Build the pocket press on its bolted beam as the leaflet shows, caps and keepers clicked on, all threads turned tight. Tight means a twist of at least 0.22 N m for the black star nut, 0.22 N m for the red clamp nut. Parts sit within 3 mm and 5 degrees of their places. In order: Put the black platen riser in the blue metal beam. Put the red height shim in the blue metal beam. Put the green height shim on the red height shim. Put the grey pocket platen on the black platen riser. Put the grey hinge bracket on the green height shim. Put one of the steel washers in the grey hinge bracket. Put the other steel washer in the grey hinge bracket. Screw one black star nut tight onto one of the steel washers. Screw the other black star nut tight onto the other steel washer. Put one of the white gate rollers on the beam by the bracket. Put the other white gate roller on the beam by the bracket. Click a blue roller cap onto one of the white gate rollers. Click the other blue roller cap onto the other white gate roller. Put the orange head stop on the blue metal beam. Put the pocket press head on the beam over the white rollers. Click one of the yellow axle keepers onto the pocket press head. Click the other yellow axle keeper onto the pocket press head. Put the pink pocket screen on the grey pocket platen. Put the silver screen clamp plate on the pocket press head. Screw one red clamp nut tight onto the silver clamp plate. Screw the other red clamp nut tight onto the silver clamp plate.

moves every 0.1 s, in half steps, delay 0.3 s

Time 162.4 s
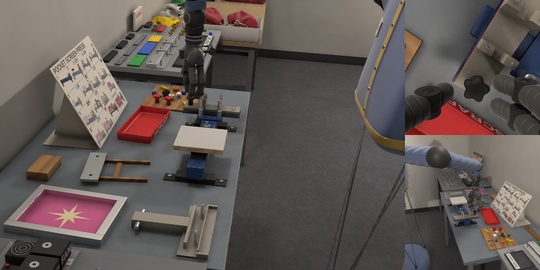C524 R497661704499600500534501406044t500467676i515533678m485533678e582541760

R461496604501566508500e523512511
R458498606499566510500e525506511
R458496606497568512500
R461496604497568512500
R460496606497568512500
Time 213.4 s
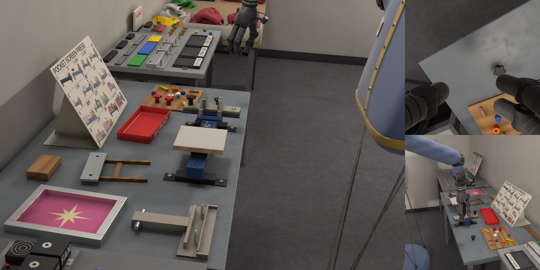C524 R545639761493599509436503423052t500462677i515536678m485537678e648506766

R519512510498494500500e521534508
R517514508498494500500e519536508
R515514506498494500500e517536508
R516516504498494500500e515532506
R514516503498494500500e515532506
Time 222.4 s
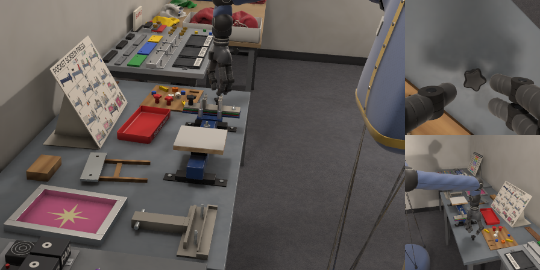C524 R524678755501600500550500413036t500470676i515529678m485529678e625561773

hold
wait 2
R502504498
R504514500
R504524500t500500499
R504526498
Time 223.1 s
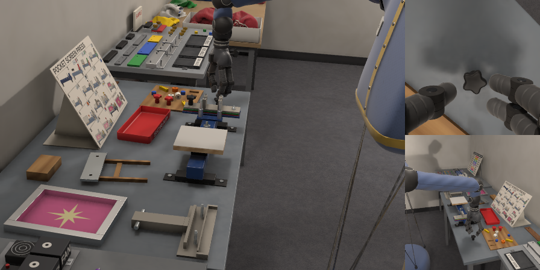C524 R524679754500600500550500413036t500470677i515528678m485528678e625562773

R504522498
R502514498
hold
R500498496
Rt500503500i500496500m500496500
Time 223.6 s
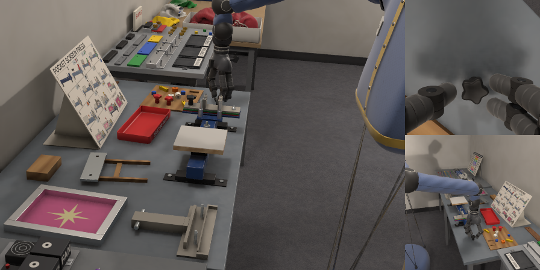C524 R524685755501600500550500413035t500470676i515528678m485528678e624564773

Rt500504500m500495500
Ri500496500m500495500
Rt500504500i500496500m500495500
Rt500504500i500496500m500495500
Rt500504500i500496500m500495500
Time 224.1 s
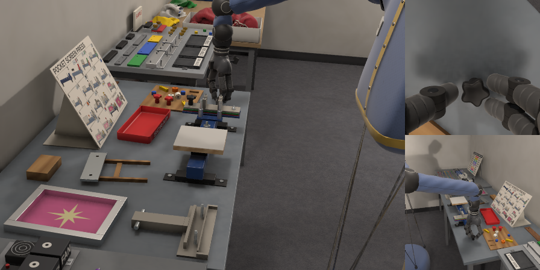C524 R524686755500600500550500413029t500473676i515525678m485524678e624564772

Rt500499500i500495500m500499500
Rt500503499i500498499m500497499
R502498498t500511496i500493497m500492497
Rt500519493i500489495m500487495
Rt500519492i500487495m500486494
Rt500518493m500486495
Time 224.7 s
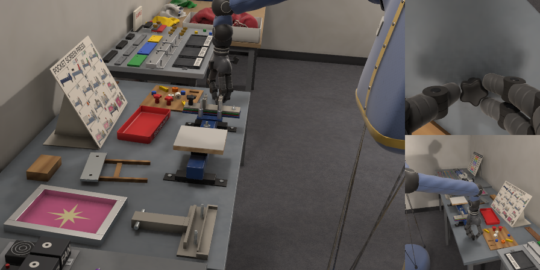C524 R524686755500600500550500413023t500475677i515521678m485520678e624564772

Ri500486496
hold
hold
R500482496
R503464494
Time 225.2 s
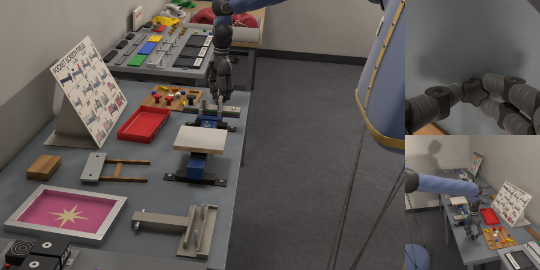C524 R524687755500600500550500413020t500478676i515521677m485519678e624564772

R503444486500496500500
R507436477500488500500
R507444471500466500500
R507458469500444500500
R508470465500434500500
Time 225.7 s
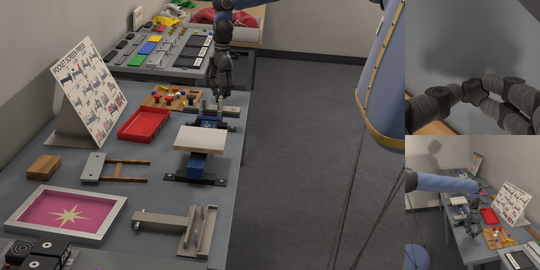C524 R524681754500600500551500414020t500478676i515520678m485519678e625562773

R508474459500434500500e496494500
R509478455500434500500e494494499
R511478453500432500500e492496499
R511478453500432500500e496500500
R511478453500434500500e496500500
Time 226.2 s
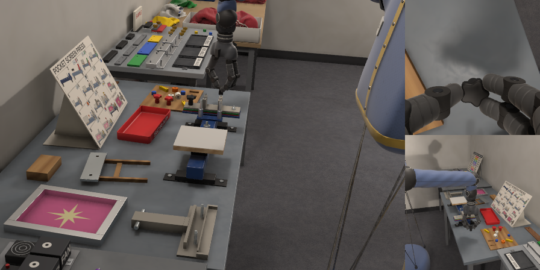C524 R526670745500600500584500446020t500478676i515520678m485519678e627560773

R511478453500434500500e494498499
R511478453500434500500e492496499
R511478453500434500500
R511478453500434498500
R511478453500432498500
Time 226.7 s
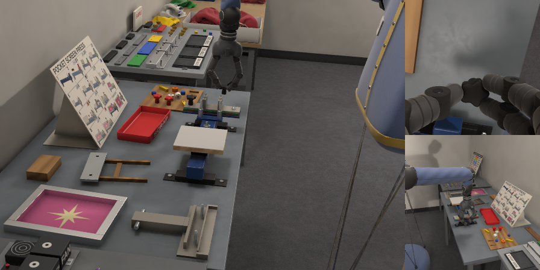C524 R528665734499600500600501504020t500478676i515520678m485519678e626559773

R509478453500432500500
R511478453500434500500e488490499
R511478451500434500500e484482498
R511478451500434500500e486476500
R511480453500434500500e486480499
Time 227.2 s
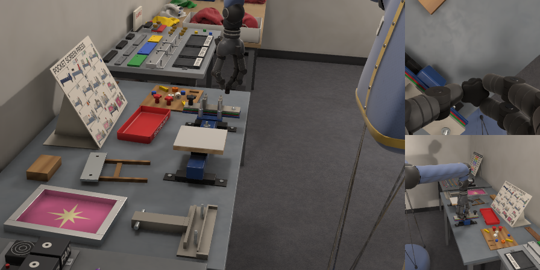C524 R531661722500600500579500561020t500478676i515520678m485519678e623559773

R511476451500428500500e484482498
R511474451500430498500e480478498
R513480451500434498500i500486494e480482498
R511478453500434500500e484484498
R511480457500438500500e485488494
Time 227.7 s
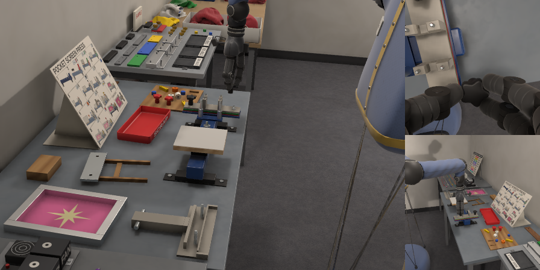C524 R533655710499600500530500595020t500478676i515520678m485519678e618553772

R510486463500444498500e482492496
R505500472498462498500e488494499
R504510484498482500500e498494498
R503508494
R502502496
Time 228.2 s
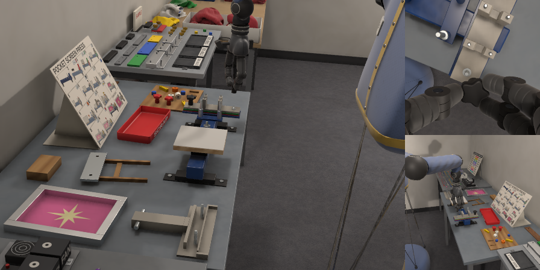C524 R536651699499600500473499596020t500478676i515520677m485519678e612549771

R502498496500500500500
hold
hold
hold
R502512498502500500500e502498502
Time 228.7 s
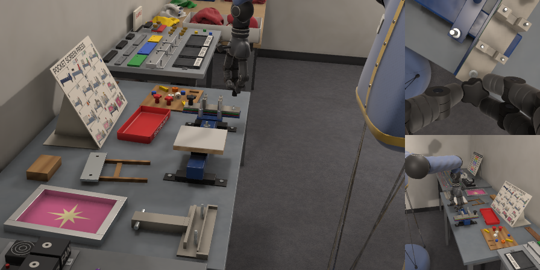C524 R536653697500600500465500594020t500478676i515520677m485519678e611548771

R504528498e496492498
R504536496504500500500e492492499
R502534496e490494497
R502526496e494498497
R502514498
R504512498
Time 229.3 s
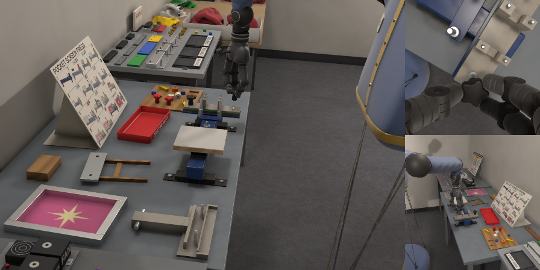C524 R536658697500600501465499594020t500478676i515520677m485519678e608547770

R502512498
R502508498
hold
hold
R502498500498540500500t500524490i500481492m500480492
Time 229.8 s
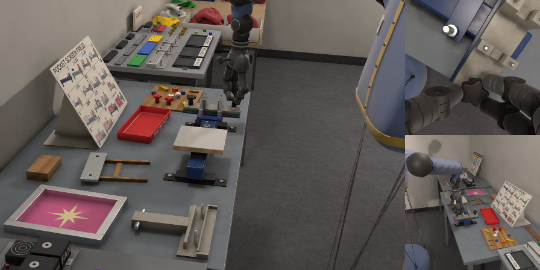C524 R536664697500600502465498594020t500478676i515520677m485519678e607547770

R500496500496578500500t500525489i500479492m500479492
R500496500498594500500t500526489e510502503
R500496500500596500500
R500496498500598500500
R502496500500592500500t500521492i500485494m500485494e508500501
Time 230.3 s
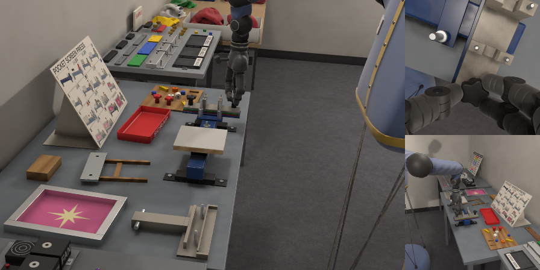C524 R536665697500600500491500600019t500478676i515520677m485518677e607548770

R504498504500558500500t500507497i500495498m500495498
R507500513502522500500t500499500i500501500m500501500
R501500526t500498500i500503500m500502500
R494502540t500500499i500505500m500505500
R497502544500500500500t500502498i500506500m500505500
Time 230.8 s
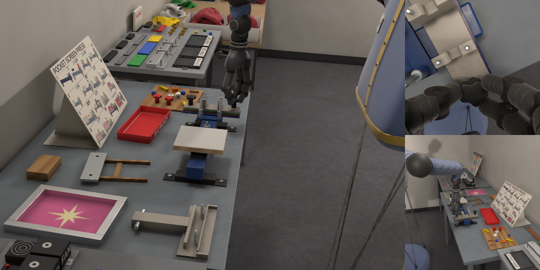C524 R536665697500600500562500578020t500476676i515519677m485518677e608548770

R510500541t500501499i500507501m500509501
R529498533t500502499
R540496522i500504501
R548496505
R550498487m500501500
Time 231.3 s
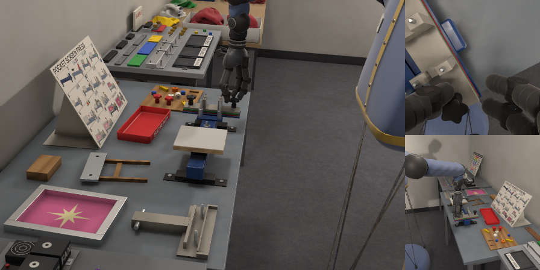C524 R535665706500600500564500577035t500467677i515525677m485524678e614548771

R540498468
R527498459t500496501
R507500452t500495501
R489500453t500493502
R474498461t500492502
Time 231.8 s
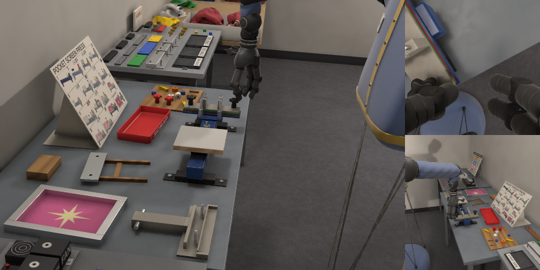C524 R546665708500600500565500576033t500473675i515528678m485529678e624550773

R463498474t500490503
R457498491t500490502
R451498509
R463498524
R476496534t500501500
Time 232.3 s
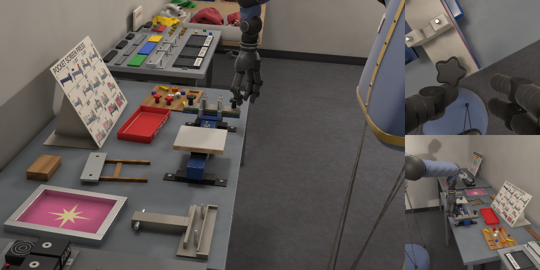C524 R544665698501600500564500577035t500471676i515528678m485529678e614550771

R494494536t500503500
R508496535t500504500
R525496529t500505499
R538498522t500507499
R548498507t500508498
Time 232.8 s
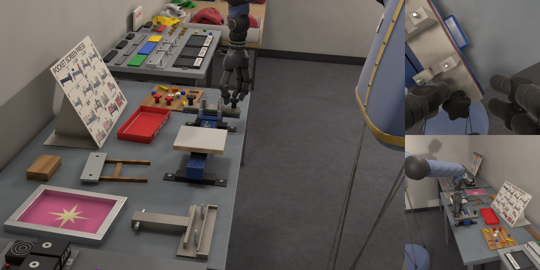C524 R535665704501600500564500577044t500463678i515528678m485529678e613550771

R554498488t500509498
R544498467t500503499
R527498455
R505500450t500497501
R489500453t500494502
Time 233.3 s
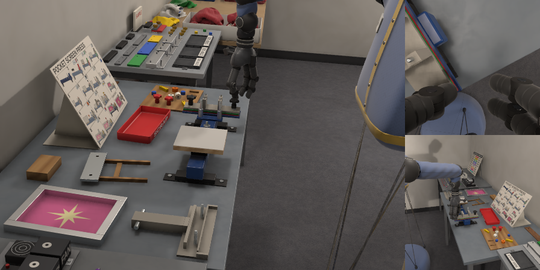C524 R543665709500600500565500576034t500472675i515528678m485529678e624550773

R474500461t500491503
R467500472t500489503
R473500485t500488503
Rt500488503
Rt500493501
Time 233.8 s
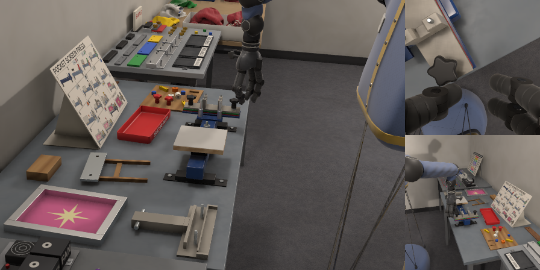C524 R545665699500600500564500577030t500476675i515528678m485529678e617551772

hold
Rt500499500
R498496496t500502500
R484496502t500503500
R469496511t500504499
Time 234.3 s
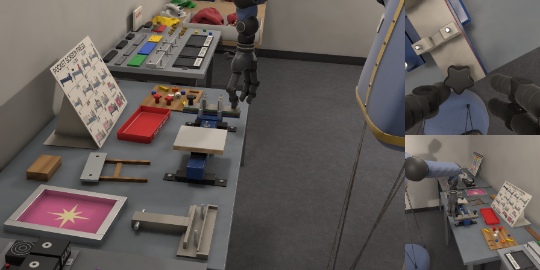C524 R542666698500600500564500577044t500462678i515528678m485529678e613551771

R467496523t500505499
R476498532t500505499
R494498538t500505499
R508498539t500506499
R527498533t500507498
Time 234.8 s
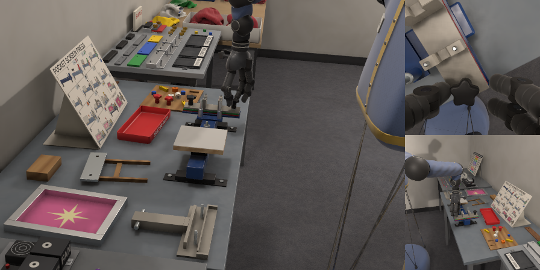C524 R537665700500600500564500577042t500464677i515528678m485529678e611551771

R540498524
R548498507t500507498
R552496487t500505499
R542496468
R529498459t500497501
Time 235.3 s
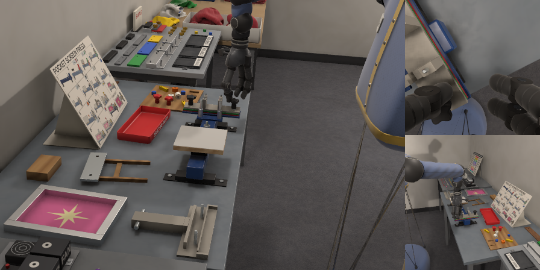C524 R538666709500600500564500576038t500468676i515528678m485529678e620551772

R507500452t500495502
R491500453t500492502
R476500461t500490503
R465500474t500488503
R457500491t500488503
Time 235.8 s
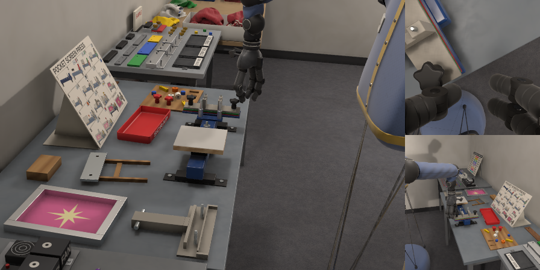C524 R547665703500600500564500577029t500477674i515528678m485529678e622552773

R453500511t500488503
R465500526
R478496534t500499500
R496494536t500501500
R509494533t500506499
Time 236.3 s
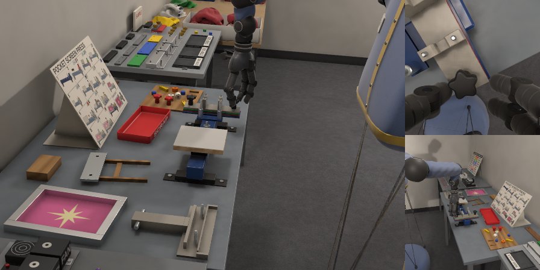C524 R538666698500600500563500577043t500463678i515528678m485529678e611552771

R525496529t500507499
R538498524t500510498
R548500507t500512498
R554498488t500512497
R544498468t500504499
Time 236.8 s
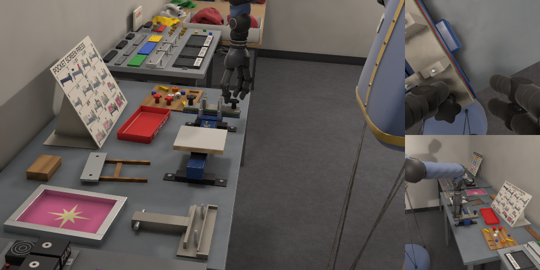C524 R537666708500600500564500577045t500461678i515528678m485529678e617552772

R529500459
R507500452t500497501
R491500455t500496501
R476498463t500493502
R465498474t500490503
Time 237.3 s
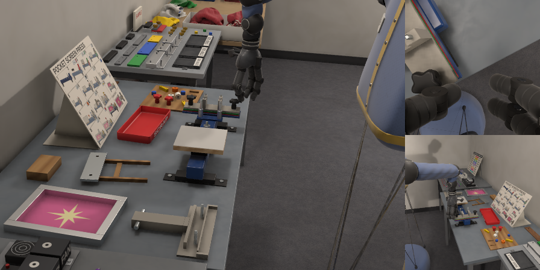C524 R547666705500600500564500577031t500475675i515528678m485529678e624553773

R457498491t500489503
R451496507t500487503
R459496508t500493501
R477496493
Rt500502500
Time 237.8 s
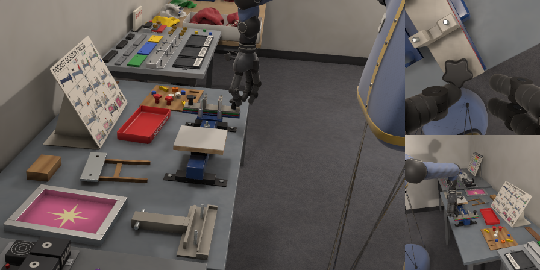C524 R542666697501600500563500578035t500471676i515528678m485529678e613554771

Rt500504499
R503494494t500505499
hold
R500498498500496500500
R502498498500472500500
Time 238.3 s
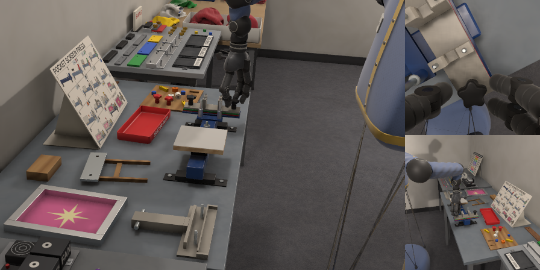C524 R536666697500600500564500577040t500466677i515528678m485529678e609554770

R502496496500444500500
R503496494500430500500
R503496494500434500500
R502496496500458500500
Rt500504500i500496500m500495500
